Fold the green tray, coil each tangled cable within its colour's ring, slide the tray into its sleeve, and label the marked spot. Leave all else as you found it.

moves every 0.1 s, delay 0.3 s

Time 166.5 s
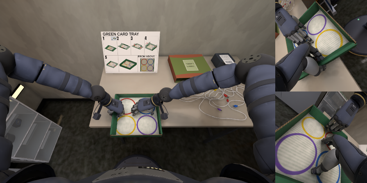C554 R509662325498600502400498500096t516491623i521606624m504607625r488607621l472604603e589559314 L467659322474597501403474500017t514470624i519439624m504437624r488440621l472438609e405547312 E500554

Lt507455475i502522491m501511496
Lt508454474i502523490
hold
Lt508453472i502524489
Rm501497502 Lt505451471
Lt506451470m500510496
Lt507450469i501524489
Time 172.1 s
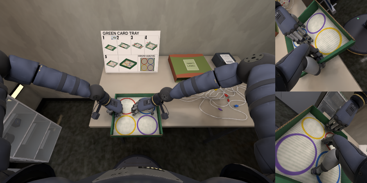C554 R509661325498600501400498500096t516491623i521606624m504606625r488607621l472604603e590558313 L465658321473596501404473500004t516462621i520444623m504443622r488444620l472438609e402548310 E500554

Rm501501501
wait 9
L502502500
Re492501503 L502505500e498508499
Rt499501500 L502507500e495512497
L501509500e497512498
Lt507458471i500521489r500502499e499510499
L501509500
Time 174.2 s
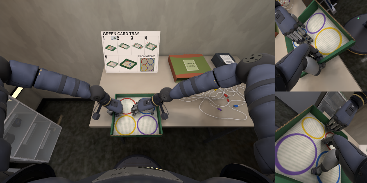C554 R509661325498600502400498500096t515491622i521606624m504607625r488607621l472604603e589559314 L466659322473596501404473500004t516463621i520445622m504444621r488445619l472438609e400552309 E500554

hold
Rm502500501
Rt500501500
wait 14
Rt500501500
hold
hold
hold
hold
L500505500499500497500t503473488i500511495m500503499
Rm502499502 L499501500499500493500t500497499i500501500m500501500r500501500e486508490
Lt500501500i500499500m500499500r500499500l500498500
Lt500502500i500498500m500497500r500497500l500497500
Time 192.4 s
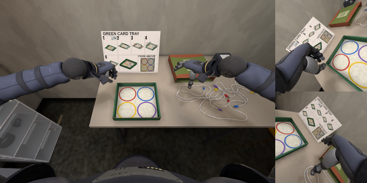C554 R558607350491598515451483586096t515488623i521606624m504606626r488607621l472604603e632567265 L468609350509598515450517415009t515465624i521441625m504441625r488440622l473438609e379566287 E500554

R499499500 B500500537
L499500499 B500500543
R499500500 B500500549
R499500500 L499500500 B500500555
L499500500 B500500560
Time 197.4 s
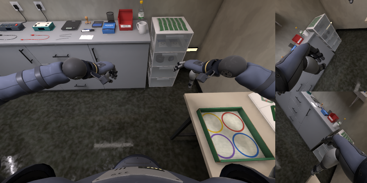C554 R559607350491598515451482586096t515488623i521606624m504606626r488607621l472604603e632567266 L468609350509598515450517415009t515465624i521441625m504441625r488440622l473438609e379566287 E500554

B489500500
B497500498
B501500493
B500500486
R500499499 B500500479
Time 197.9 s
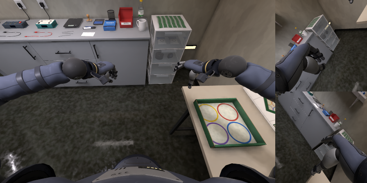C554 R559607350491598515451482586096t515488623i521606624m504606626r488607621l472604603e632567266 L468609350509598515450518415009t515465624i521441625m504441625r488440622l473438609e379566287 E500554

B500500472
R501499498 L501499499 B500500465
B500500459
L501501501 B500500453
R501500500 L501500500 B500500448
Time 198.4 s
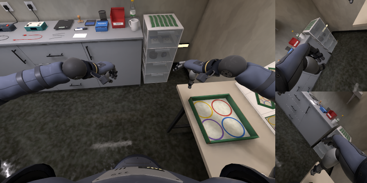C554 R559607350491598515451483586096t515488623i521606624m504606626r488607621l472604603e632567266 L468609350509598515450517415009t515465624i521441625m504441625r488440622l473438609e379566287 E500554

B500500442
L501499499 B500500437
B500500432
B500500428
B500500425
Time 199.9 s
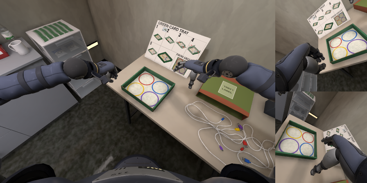C554 R559607349491598515451483586096t515488623i521606624m504606626r488607621l472604603e632567265 L469610350509599515450517415009t515465624i521441625m504441625r488440622l473438609e379566287 E500554

B500500421
B500500423
B500500427
B500500431
B500500436
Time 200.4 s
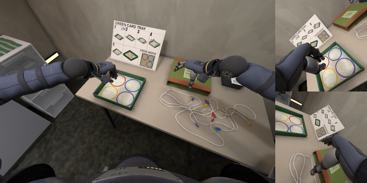C554 R559607349491598515451483586096t515488623i521606624m504606626r488607621l472604603e631567268 L469610350509599515450517415009t515465624i521441625m504441625r488440622l473438609e378566283 E500554

B500500440
R499500500 L499500499 B500500445
B500500451
L499500500 B500500458
B500500464
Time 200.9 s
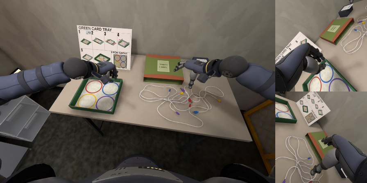C554 R559607349491598515451483586096t515488623i521606624m504606626r488607621l472604603e632567265 L469610350509599515450517415009t515465624i521441625m504441625r488440622l473438609e379566287 E500554

R499499500 L498500500 B500500470
B500500477
B500500484
R498500500 B500500491
hold
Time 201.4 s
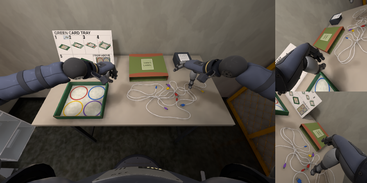C554 R559607349491598515451483586096t515488623i521606624m504606626r488607621l472604603e632567265 L468610350509599515450517415009t515465624i521441625m504441625r488440622l473438609e379566287 E500554

L499500500
hold
hold
hold
hold
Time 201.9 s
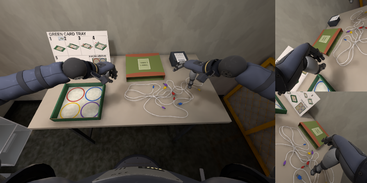C554 R558607349491598515451483586096t515488623i521606624m504606626r488607621l472604603e632567265 L468610350509598515450517415009t515465624i521441625m504441625r488440622l473438609e379566286 E500554

Ri499500500m500490501r500495501l499500500
Ri497500500m500463491r500472499l501486506
Ri495500500m502445468r501440478l504455502
Ri495500500m502453455r502442452l507439476
Rm503476464r503467452l505454453
Rm501493483r502492471l502484459
Rm500498493l500500480
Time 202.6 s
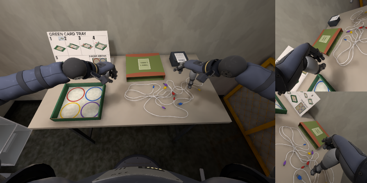C554 R558607349491598515451483586078t515488623i517605624m504557605r487558611l475569610e632567265 L468610350509598515450517415009t515465624i521441625m504441625r488440622l473438609e379566286 E500554

Rm500500495r500500494l501501493
Rm500500496l501500496
R499501500t500502501i500494502r500501497
R492508498500495499500t500510501i500484500
R483518496499489498500t500512501i500484498
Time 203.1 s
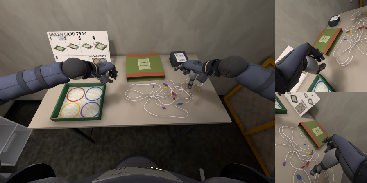C554 R558607349491598515451483586072t516488623i515606624m506544576r490540568l479539561e632567265 L468610350509598515450517415009t515465624i521441625m504441625r488440622l473438609e379566286 E500554

R474529494498483498500t500513501i500488494
R468535493498479497500i501488483
R465538493498477497500i501489486
R464538493498476496500t499500497i501490490
R464539492499476496500t500505493i501490498
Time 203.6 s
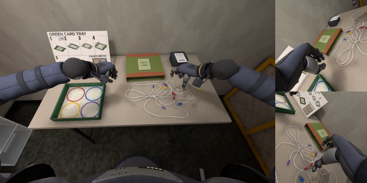C554 R552614348491599512439485578051t515500626i515587622m506543575r490540566l479539560e630571269 L468610350509598515450517415009t515465624i521441625m504441625r488440622l473438609e379566287 E500554

R464538492499476497500t500510485i501488499
R465538492498477497500t501511484i501495500
R465538492498477497500t501510488i501495500
R465539492498477496500t501509495
R465538492499477496500t501510498i500497500
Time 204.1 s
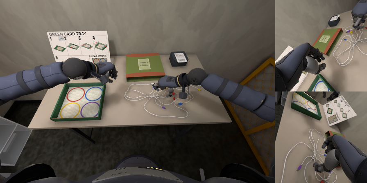C554 R533635344494600506411492545031t516510618i517569608m506543575r490540566l479539560e619582281 L468610350509598515450517415009t515465624i521441625m504441625r488440622l473438609e379566286 E500554

R470531493499480497500t501510500
R477524494499485498500t500502500i500497499e473509514
R487513497500491499500t500507497i502489495m500500498r500500498l500501498
Rt500502500i499500500m500501500r499500500l500501500
Rt500503500i499503501l500500501
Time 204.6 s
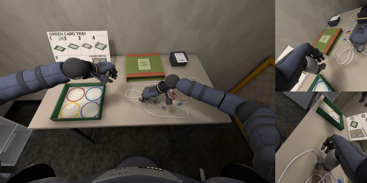C554 R515655339499600500400499506013t517526607i518564608m506543574r490540566l479539560e600592292 L468610350509599515450517415009t515465624i521441625m504441625r488440622l473438609e379566286 E500554

Rm500500501r500500501
R500500500
Lt500504501i500495501m500502499
Lt500516503i499481503m501511489r500506497l501503499
Lt500532502i497466501m502518470r502520478l505516490
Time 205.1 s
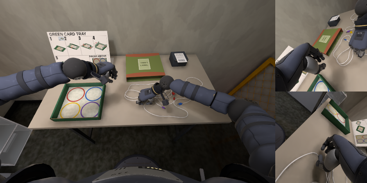C554 R512658339500600500400500498008t517531606i518563607m506544574r490540566l479539560e596593295 L468610350509598515450517415009t515465624i521441625m504441625r488440622l473438609e379566286 E500554

Lt500539498i495462497m502513460r502520460l508525471
Lt500531496i495473495m501503463r502511454l505518459
Lr500501472l501506467
Li499496499r500499488l499499482
hold
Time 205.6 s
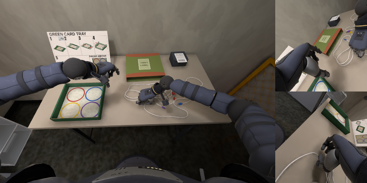C554 R512658339500600500400500498008t517531606i518563607m506543574r490540566l479539560e596593295 L468610350509598515450517415061t515505625i516399625m506458582r490462581l480463580e379566286 E500554

Lr500500498
Lr500500498l501500498
Lt500494502i500502501r500499497l500499497
R500505500 Lt500484502i499510502
R500511500 Lt500484501i499511501
R500514499 Li500513501
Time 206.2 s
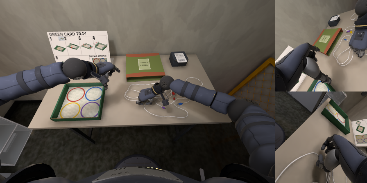C554 R512658339500600500400500498008t517531606i518563607m506543574r490540566l479539560e596593295 L468610350509598515450517415071t515512623i515395624m506456574r490461568l479462562e379566286 E500554

R501514500 Lt500491500i500511500
R501514500 Lt500487500i500511500
R501513500 Lt500486500i500510500
R500508500 Li500511500
R500503500 Lt500491500i500511500
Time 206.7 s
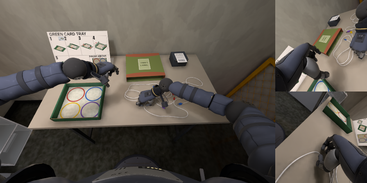C554 R512663339500600500400500498008t517531606i518563607m506543574r490540566l479539560e595596294 L468610350509598515450517415045t515494624i515411626m506456574r490460566l479461559e379566286 E500554

Ri500501501 Lt500498500i500507500
Lt501482496i502520496m500500499r500500498l500500499
Lt500497500i500505500m500500501r500499500l501500500
Rt500505500i500496501 Lt501483495i502518495m500500499r500500499l500500499
Lt500506501i499494501m500500501r500500501l500500501
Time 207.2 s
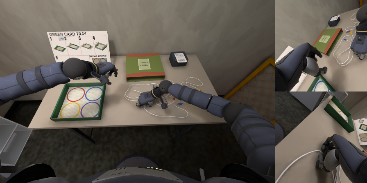C554 R512667339500600500400500498007t517531606i518563607m506543574r490540566l479539560e594597294 L468610350509598515450517415021t515478625i515427626m506456574r490460566l479461559e379566287 E500554

Ri500496501 Li499494501
Ri500495500
Rt500501500
Rt500501500i500495500
Rt500502500i500496500
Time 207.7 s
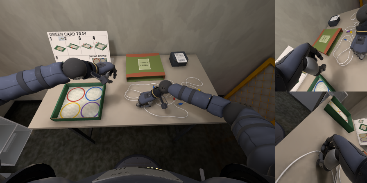C554 R512667339500600500400500498001t517535606i518560608m506543574r490540566l479539560e594597294 L468610350509598515450517415010t515471623i516435625m506457574r490460566l478461560e379566287 E500554

Rt500503500i500496500
Ri500496500
Rt500504500i500496500
hold
Rt500504500i500496500
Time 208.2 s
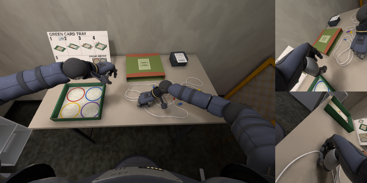C554 R512667339500600500400500498000t517538606i519553607m506543574r490540566l479539560e594597293 L468610350509598515450517415016t515475624i515432625m506456574r490460566l478461560e379566287 E500554

Rt500505499
Rt500501499i500499500
Rt501504497i501496498m500500499r500500498l500500498
Rt501505497i501495497m500500497r500500497
Rr500500497l501500497
Rm500500497r500500497
Rm500500497r500500497l501501497
Rm500500497r500500497
Rm500500497r500500497l500500498
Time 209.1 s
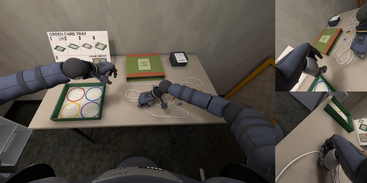C554 R512666339500600500400500498000t517539607i519552608m506543571r490540563l479539557e594597294 L468610350509598515450517415016t515475624i515432625m506456574r490460566l478461560e379566287 E500554

R501501499m500500497l500500498 L499500500
R500496498m500500497r500501498 L495501499499498500500
R498489497m500501498l500501499 L491503498499496500500
R495479496500501501500m500501498l500501499 L487504496499495501500
R492472494500501503500r499501499 L483505494498493501500
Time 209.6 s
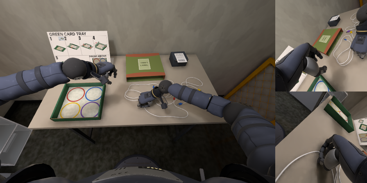C554 R512666339500600500400500498000t517539607i519552608m506544567r490540559l479540554e594597293 L468610350509599515451517415016t515475624i515432625m506456574r490460566l478461560e379566286 E500554

R490469493500502504500l500501499 L479505493497492501500
R489467493500502504500r499501499e508489503 L478506494497492500500
R488466493500502504500 L477507494497491501500
R488467493500502505500 L477507494497491501500
R488467492500502505500r500501500 L478506494497491501500
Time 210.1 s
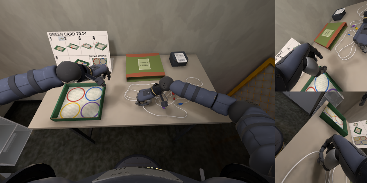C554 R507652336495600501400495500000t517539607i519552608m506545564r490542558l478541552e598593294 L458613347506599512462513408016t515475624i515432625m506456575r490460566l478461560e374566280 E500554

R489466492500502505500 L478506494497491501500
R489466493499503505500 L477506493498491501500
R490467494499503505500 L477506493498491501500
R491466495500502505500 L477507494497491501500
R492465496501503506500 L477507494497491501500
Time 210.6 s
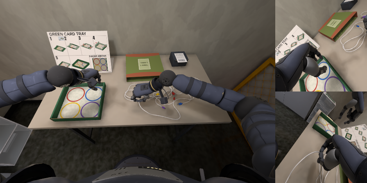C554 R501634332486599501401486505000t517539607i519552608m506545564r490542557l478541552e601589295 L446616344503600507478508403016t515475624i515432625m506456575r490460566l478461560e370564273 E500554

R494465497500503507500e506490502 L478506494497491501500
R495464498500503507500 L479506494497492501500
R496464499501503507500 L481506495497493500500
R496465499501504507500 L484505495498494500500
R497469499500503506500 L488503496499495501500
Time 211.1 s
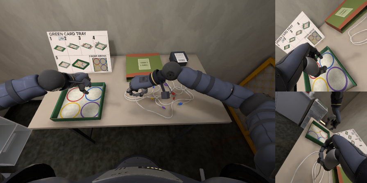C554 R497617330477597502403477509000t517539607i519552608m506545564r490543557l478541552e602585296 L435619341501600503493503400016t515475624i515432625m506456574r490460566l478461560e368563267 E500554

R498475500500502505500 L492502498499496501500
R499486500500501503500 L496501499
hold
hold
hold
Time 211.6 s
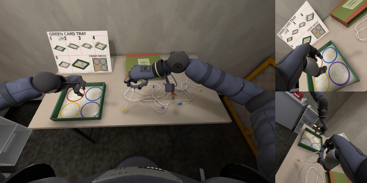C554 R495601330467594505407466514000t517539607i519552608m506545564r490543557l478541552e605581296 L428621339500600500502500400016t515475624i515432625m506456575r490460566l478461560e366562263 E500554

hold
hold
hold
hold
R487500498500497500500
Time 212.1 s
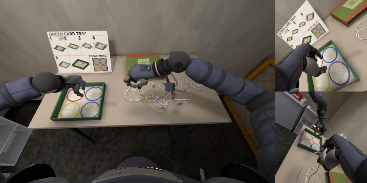C554 R495600330466594505407466514000t517539607i519552608m506545564r490543557l478541552e605581296 L427621339500600500502500400016t515475624i515432625m506456575r490460566l478461560e366561263 E500554

R473501496500494500500
R463501495500491500500
R461501496500490500500
R460501495500490500500
R462502494500491500500
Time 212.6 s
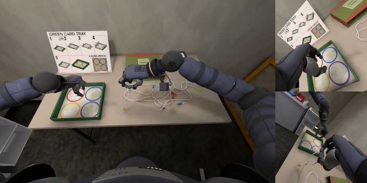C554 R485601328466594502406466507000t517539607i519552608m506545564r490543557l478541552e596582302 L427621339500600500502500400016t515475624i515432625m506456575r490460566l478461560e366561263 E500554

R468506495501490500500e468501512
R475512496501490500500e473502508
R489518498500491499500
R503523499500492498500
R514526500501493497500
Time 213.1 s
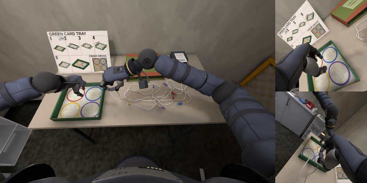C554 R468603326467594497406467490000t517539607i519552608m506545564r490543557l478541552e581583308 L428621339500600500502500400016t515475624i515432625m506456575r490460566l478461560e366561263 E500554

R521528500502492496500
R525529500502491495500
R526528500501491495500
R527528501501491495500
R527528500502491495500
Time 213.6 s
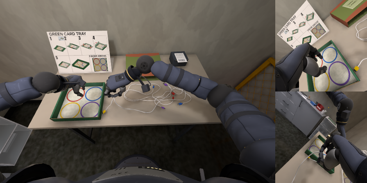C554 R472616326473596494407472476000t517539607i519552608m506545564r490543557l478541552e578587307 L427621339500600500502500400016t515475624i515432625m506456575r490460566l478461560e366561263 E500554

R527528500502491495500
R527528499502490495500
R527528499502490495500
R528527500502490496500e508500496
R528526500503490496500
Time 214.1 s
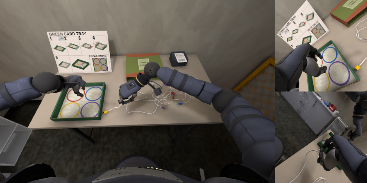C554 R489633325483598493411482458000t517539607i519552608m506545564r490543557l478541552e584591303 L427621339500600500502500400016t515475624i515432625m506456575r490460566l478461560e366561263 E500554

R528526499503490495500
R528527499503489495500
R528527499503489496500
R529527499503490496500
R528526499503490495500
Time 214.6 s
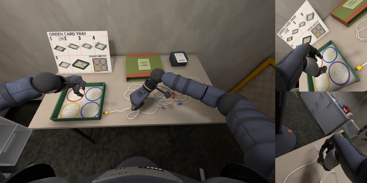C554 R502646325492600495419490443000t517539607i519552608m506545564r490543557l478541552e588592301 L427621339500600500502500400016t515475624i515432625m506456575r490460566l478461560e366562263 E500554

R525525499503491496500
R521524499502492497500
R517521499501493499500
R512517498500495500500
R507511499
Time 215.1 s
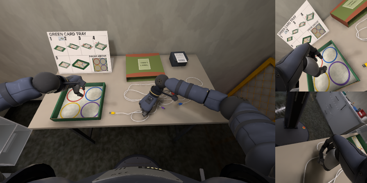C554 R517660325499600499430499428000t517539607i519552608m506545564r490543557l478541552e591594298 L427621339500600500502500400016t515475624i515432625m506456575r490460566l478461560e366562263 E500554

R503504500
R501501500501500499500
hold
hold
Ri501496498
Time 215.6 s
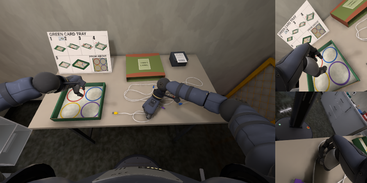C554 R521666325500600500435500424000t517539607i519552608m506545564r490543557l478541552e591596297 L428621339500600500502500400016t515475624i515432625m506456575r490460566l478461560e366562263 E500554

Rt500502498i500499499m500500502r500499502l501500501
Rt500496499i499506500m500497504r500500504l501499504
Rt500491501i498511500m500499505r500499504l501498506
Rt501490501m500500504l500499503
Rt500491501i499506500m500500503r500500502l500500502
Rt501493501m500500502r500500502l500500502
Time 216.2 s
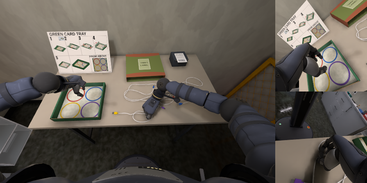C554 R521666324500600500435500424000t517539606i519553608m506544566r490542559l479541554e591595297 L428621339500600500502500400016t515475624i515432625m506456575r490460566l478461560e366562263 E500554

Rt500495501m500500504r500500502l500499503
Rr500500502l500500501
Ri500499500r500499502l500500501
Rt500502500i501497499m500501500r500499501l501500499
Rt500503499i501496498m500500497r500500497l501500497
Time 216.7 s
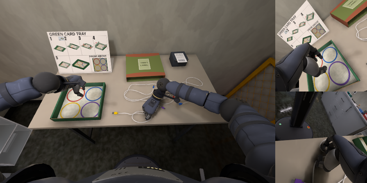C554 R521666324500600500435500424009t518529606i518564608m506543572r490541564l479540559e591595297 L428621339500600500502500400016t515475624i515432625m506456575r490460566l478461560e366562263 E500554

Rt500503499r500500497
Rt500503499i500497499m500500497r500500497
Rt500501500i500499500m500500497r500500497l500500498
R500494499500501500500i500500501m500500497e503495502
R501484500500504500500t500500501i500500501m500501498l500501499e509492501
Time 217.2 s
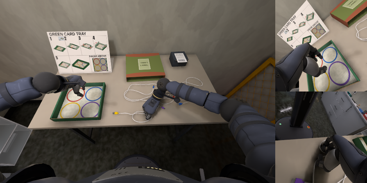C554 R522666324500600500435500424005t518532605i519560606m507543571r490541563l479540557e591595296 L427621339500600500502500400016t515475624i515432625m506456575r490460566l478461560e366562263 E500554

R510475501499511501500t500498501i499504501m500500506r500499506l500499505e523489494
R524471501499520503500i499504501
R537469501500527504500
R543470500499531505500
R545471500499533505500
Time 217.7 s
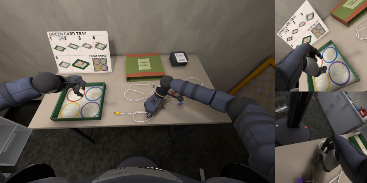C554 R526657325499600500423499436006t517531606i518562608m507543573r490540565l478539559e601591293 L428621339500600500502500400016t515475624i515432625m506456575r490460566l478461560e366561262 E500554

R545471501499533505500
R545471501499532505500
R545471501499532505500e536465454
R545471500499532505500
R545471501499532505500
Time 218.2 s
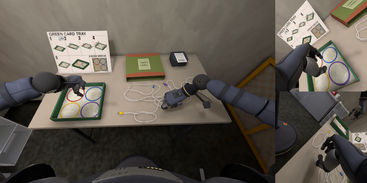C554 R549641325490599502401491490008t517531606i518563608m507543574r490540566l478539560e626579270 L427621339500600500502500400016t515475624i515432625m506456575r490460566l478461560e366561263 E500554

R540475500499529504500
R532480500499523503500
R520487500500515502500
hold
hold
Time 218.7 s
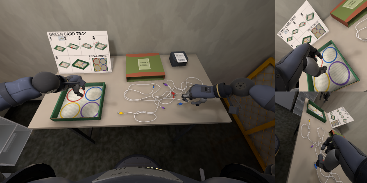C554 R569628325485599507409484539008t517531606i518563608m507543574r490540566l478539560e636563252 L427621339500600500502500400016t515475624i515432625m506456574r490460566l478461560e366561263 E500554

R500500501
hold
R500500500500500500500 L506504499500508500500
L517512497500523500500e500498501
L525519495500534500500
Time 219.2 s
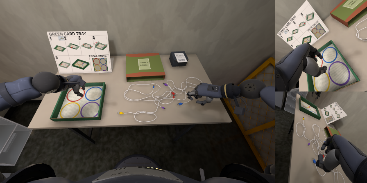C554 R573625325485598509414482547008t517531606i518563608m507543574r490540566l478539560e638558246 L427621339500600500502500400016t515475624i515432625m506456575r490460566l478461560e366561263 E500554

L527520494500539500500
L526519494500539500500
L523515495500536499500
L521513496500534499500
L520512496501532500500
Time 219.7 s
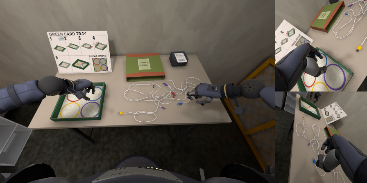C554 R573626325485598509414482547008t517531606i518563608m507543574r490540566l478539560e638558246 L438629337499600500453499412016t515475624i515432625m506456575r490460566l478461560e366562264 E500554

L520511496501533500500
L520510496500534500500
L521509495500537500500
L523509494500541500500
L525510494500546500500e527513536
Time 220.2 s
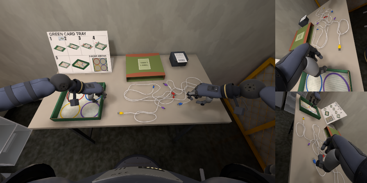C554 R573626325485598509414482547008t517531606i518563608m507543574r490540566l478539560e638558247 L450636334500600500408500461016t515475624i515432625m506456575r490460566l478461560e372566275 E500554

L528511494500551500500e535513541
L528511494500555500500e543514543
L527512493500556500500e548513541
L524516493500555500500e552511538
L521520493500555500500e554510533
